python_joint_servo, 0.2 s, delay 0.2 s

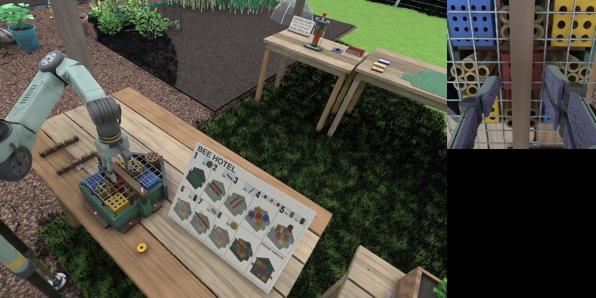R joints -35 110 68 133 60 92 -13, 471 -194 145, 0 0 -100, -100 -1 0, 51. Torso joints 608. Base. Camera 207 -786 821, 61 41 -68, 63 -77 10
arm.servo_j([-0.607, 1.921, 1.180, 2.318, 1.052, 1.601, -0.226])
arm.gripper.move(0.051)
torso.move(0.608)
base.move(0.000, 0.000, 0.000)

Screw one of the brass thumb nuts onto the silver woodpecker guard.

arm.servo_j([-0.608, 1.937, 1.142, 2.293, 1.016, 1.627, -0.218])
arm.gripper.move(0.052)
